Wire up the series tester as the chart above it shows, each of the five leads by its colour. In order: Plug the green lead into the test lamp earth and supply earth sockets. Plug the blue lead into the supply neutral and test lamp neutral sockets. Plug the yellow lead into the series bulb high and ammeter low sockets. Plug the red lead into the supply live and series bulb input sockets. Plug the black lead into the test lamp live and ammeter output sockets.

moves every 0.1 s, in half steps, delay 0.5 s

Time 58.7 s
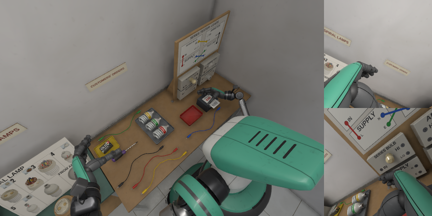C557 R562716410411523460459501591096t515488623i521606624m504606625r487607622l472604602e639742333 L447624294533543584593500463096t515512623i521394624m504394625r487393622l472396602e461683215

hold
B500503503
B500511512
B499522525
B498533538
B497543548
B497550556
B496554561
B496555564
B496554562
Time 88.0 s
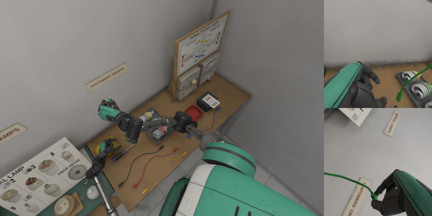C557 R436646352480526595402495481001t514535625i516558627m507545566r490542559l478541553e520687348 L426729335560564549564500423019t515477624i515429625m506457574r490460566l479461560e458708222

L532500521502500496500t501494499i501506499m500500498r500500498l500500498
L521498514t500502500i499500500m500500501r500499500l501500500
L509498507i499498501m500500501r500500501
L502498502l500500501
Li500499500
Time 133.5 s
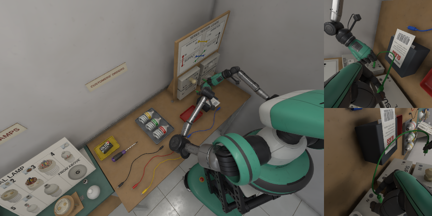C557 R589741469469568567427529437009t515530625i515566626m506543574r490540566l479539559e667708387 L559723424453576546420487441001t515465624i516443626m507455562r490457556l478458551e518711325

R499500512
R493500509
R487500507i501494499
R483500510
R483500514
R486496517
R486494517i499501501
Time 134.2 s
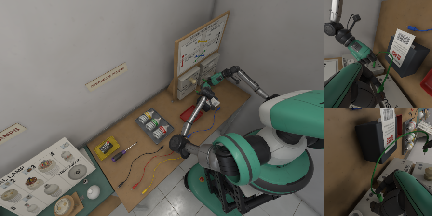C557 R589741470469568566428529437009t515530625i515565625m506543574r490540566l479539559e666707388 L559723424453576546420487441001t515465624i516443626m507455562r490457556l478458551e518711325

R486494517i498503501
R486496517
R486498517i497506502
R488500519 Lt502486495i503516494
R492500521i496509503
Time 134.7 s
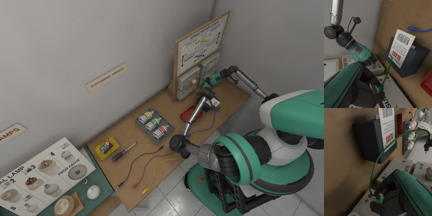C557 R587741470470569566428529437006t515530625i517559624m506543574r490540566l479539559e664706389 L560723424453576546420487441001t515465624i516443626m507455562r490457556l478458551e518711325

R492496523i496510503
R492494523i495511503
R488494521i495511502
R486496519i495511502
hold
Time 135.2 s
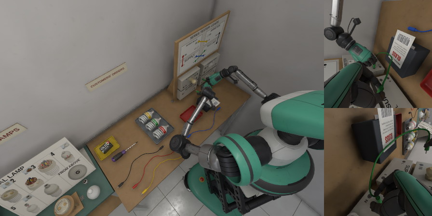C557 R586741470470569566428529437005t515530625i517557624m506543574r490540566l479539559e663706389 L560722424453576546420487441001t516465624i516443626m507455562r490457556l478458551e518711325

Ri496508501
hold
hold
R494496505t500496500i496512501
R502494496i496513500
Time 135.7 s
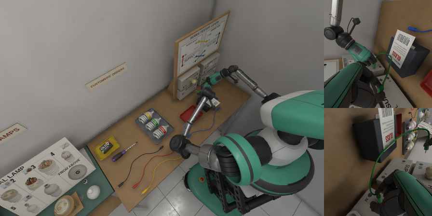C557 R587741471470569566428529437008t515530625i515563626m506543574r490540566l479539559e663705389 L560723424453576546420487441001t516465624i516443626m507455562r490457556l478458551e518711325

R509494489i496512500
R512490481
R525480464i501495500
R537468448500506502500i502491500 L502500500
R549454441499518506500 L507508509
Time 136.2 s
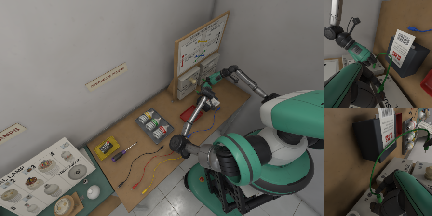C557 R587740471470568566428529437014t515527625i514570626m506543574r490540566l479539559e665706389 L559723424453576546420487441001t516465624i516443626m507455562r490457556l478458551e518711325

R553442441495532511500i501495499 L510518525502498498500
R557436445493542513500i500498499 L519536549504496496500
R557434447493546515500 L525552570506496495500
R557434447493546515500 L532564581505496493500
R556432449493546515500e543514460 L532568585507496493500
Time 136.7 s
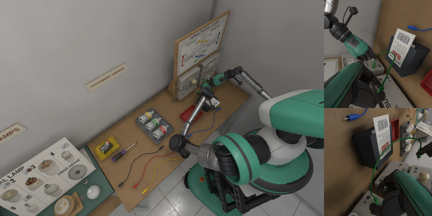C557 R594734461472568568424528441015t515526625i515569626m506543574r490540566l479539559e677712383 L559724425454576546420487441001t516465624i516443626m507455562r490457556l478458551e518711326

R554434449493546515500e533514463 L527570580507496493500
R550438453495544512500e525512468 L520570568506496495500
R541452462497534510500 L508564547
R528468475497524506500 L499558528
R515484489 L491546513
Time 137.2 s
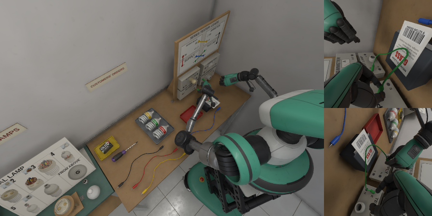C557 R609718448489569572405514472014t515526625i515567625m506543574r490540566l479539559e692716373 L566737442455577546422492438001t516465624i517443626m507455562r490457556l478458551e529713334

L493530507
R500498500500502500500 L496514502502500500500
hold
L500500500
R500500500
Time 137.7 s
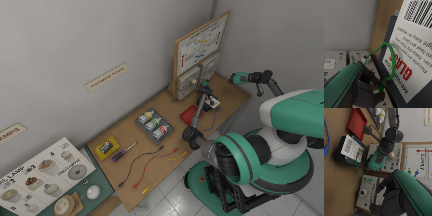C557 R618708439502571570400506496014t515526625i515567625m506543574r490540566l479539559e696718368 L568752453456576547423495436001t516465624i517443626m507455562r490457556l478458551e537714339

hold
hold
hold
L498498504t503483495i503517493
L497496508t503481493i503520491
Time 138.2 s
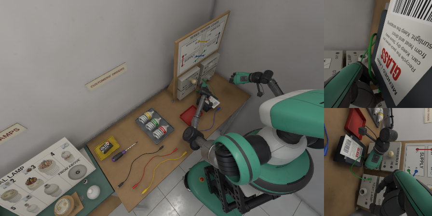C557 R618708439502571570400506497014t515526625i515567625m506543574r490540566l479539559e696718368 L567754453456576548423496436001t516465624i517443626m507455562r490457556l478458551e538714338

L495496509t503480493
L497496506i501520491
hold
L500498502
hold
hold
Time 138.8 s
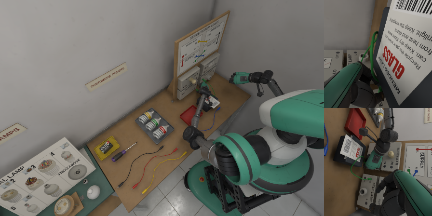C557 R618708439502571570400506497014t515526625i515567625m506543574r490540566l479539559e696718368 L567753454456576548423496436001t515465624i520444626m507455562r490457556l478458551e538713339

L500502500
L500504502
L498504502
L498502504
L496500504
L497500506
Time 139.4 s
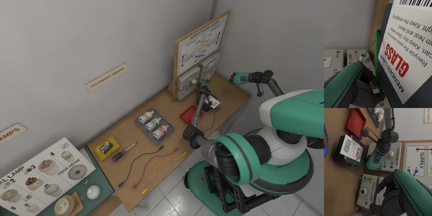C557 R618708439502571570400506497014t515526625i515567625m506543574r490540566l479539559e696718368 L566753455456576548423496436001t515466624i516444625m507455562r490457556l478458551e538713340

L495500507
hold
L496502502
L498502502
hold
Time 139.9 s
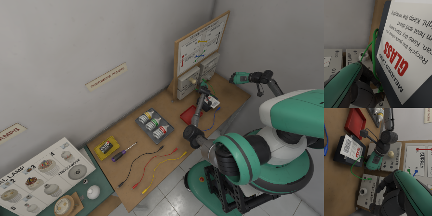C557 R618708439502571570400506497014t515526625i515567625m506543574r490540566l479539559e696718368 L566754456456576547423496436001t516466624i516444625m507455562r490457556l478458551e538712340

hold
Li503519492
L498500502
L496502504
L494502505
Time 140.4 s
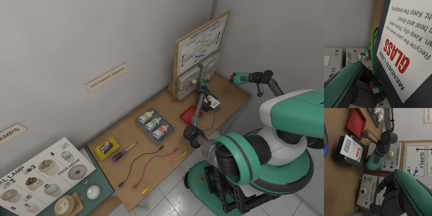C557 R618708439502571570400506497014t515526625i515567625m506543574r490540566l479539559e696718368 L565754456456576548423496436001t516466625i516444625m507455562r490457556l478458551e539712341

L492502505
L492502505
L493502507
hold
hold
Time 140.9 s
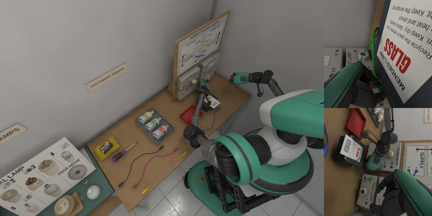C557 R618708439502571570400506497014t515526625i515567625m506543574r490540566l479539559e696718368 L565754457456576548423496436001t517466625i516444625m507455562r490457556l478458551e539712341

hold
Lt500490497i501510497
Lt499500500i500501500
Lt500501500i500499500
Lt500502500i500499500
